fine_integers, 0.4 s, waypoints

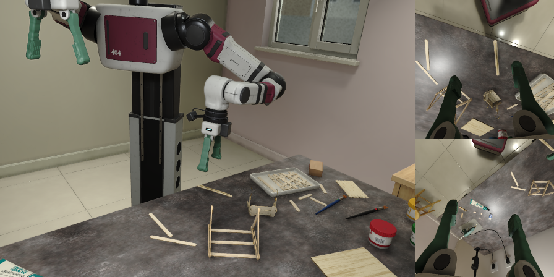R 524 49 411, 0 0 -100, 0 100 0, 100. L 261 321 113, 6 -4 -100, -99 12 -6, 100. Camera 1098 502 503, -91 -21 -35, -25 97 6
52427,4940,41067,-15,-31412,-7,10000,26147,32068,11325,-20710,23370,-1043,10000

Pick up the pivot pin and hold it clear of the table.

52457,4923,41046,-18,-31415,-5,10000,23197,32987,8288,-19626,24488,-40,10000
